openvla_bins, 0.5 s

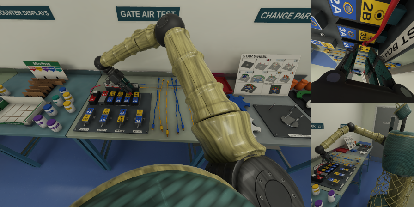R -188 -106 881, 62 61 49, 16 -71 69, 28. Base. Head -30 46. Camera 670, 0 -69 -72

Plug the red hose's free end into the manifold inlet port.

126 137 139 127 138 127 63 128 128 128 128 128
